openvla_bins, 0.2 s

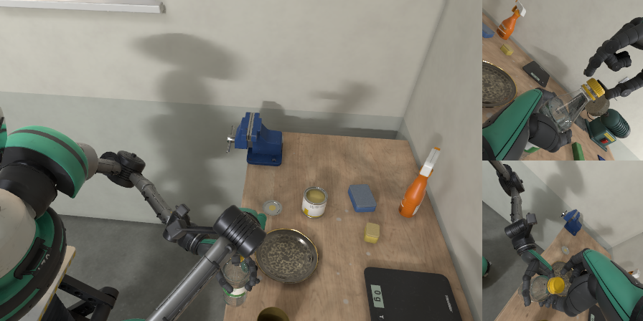R -7 181 734, 2 75 66, 6 -66 75, 25, tips 15 19 124, 15 75 125, 6 44 75, -10 40 66, -21 39 60. L -8 276 786, 28 71 -65, -96 17 -23, 31, tips 14 -29 123, 21 -80 125, 4 -70 124, -12 -74 121, -28 -101 104. Camera 888, 0 -74 -67

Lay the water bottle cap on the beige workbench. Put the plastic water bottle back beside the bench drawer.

128 129 128 128 189 181 68 128 128 128 128 128 128 128 128 128 128 128 128 128 128 128 131 128 129 128 108 110 43 128 128 128 128 128 128 128 128 128 129 128 128 128 123 124
